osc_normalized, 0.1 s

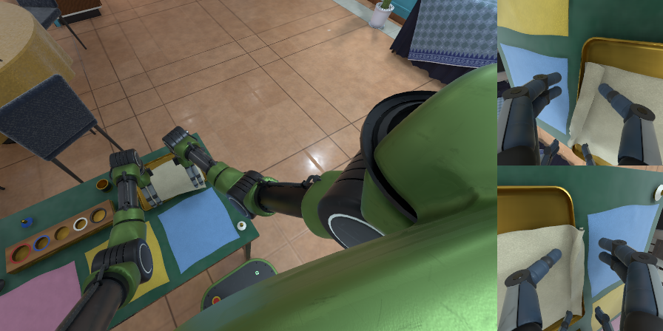R 569 -70 48, -47 1 -88, -88 1 47, 55, tips 0 -37 146, 12 35 147, -12 36 147. L 578 107 46, -47 1 -89, 89 -1 -47, 55, tips 0 36 146, 12 -35 147, -12 -35 147. Base. Head -32 60. Camera 92 -35 902, 42 -27 -87, -53 -85 0

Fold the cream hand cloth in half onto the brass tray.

[0.013, -0.007, 0.048, -0.002, -0.035, 0.000, 0.12, 0.000, 0.000, 0.000, 0.000, 0.000, 0.000, 0.000, 0.000, 0.000, 0.013, 0.003, 0.048, 0.010, -0.043, 0.000, 0.13, 0.000, 0.000, 0.000, 0.000, 0.000, 0.000, 0.000, 0.000, 0.000, 0.000, 0.000, 0.000, 0.000, 0.000]
